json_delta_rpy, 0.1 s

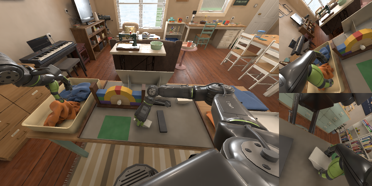R 377 -145 819, 14 12 -98, -68 74 -1, 42, tips 15 16 125, 24 74 126, 6 73 126, -10 40 66, -21 40 59. L 505 195 1075, 0 2 -100, -98 19 0, 62, tips 14 -8 124, 24 -85 125, 6 -85 125, -10 -40 66, -21 -39 60. Base. Head -20 45. Camera 99 -28 1387, 66 -24 -71, -34 -94 0

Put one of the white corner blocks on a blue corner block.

{"right": {"grip": 0.27, "thumb": {"thumb_x": 0.0, "thumb_y": 6.5, "thumb_z": -1.0}, "index": {"index_x": 0.0, "index_y": -2.4, "index_z": 0.1}, "middle": {"middle_x": 0.0, "middle_y": -3.0, "middle_z": -0.1}, "ring": {"ring_x": 0.0, "ring_y": 0.0, "ring_z": -2.0}, "little": {"little_x": -0.3, "little_y": -0.7, "little_z": -1.8}}}
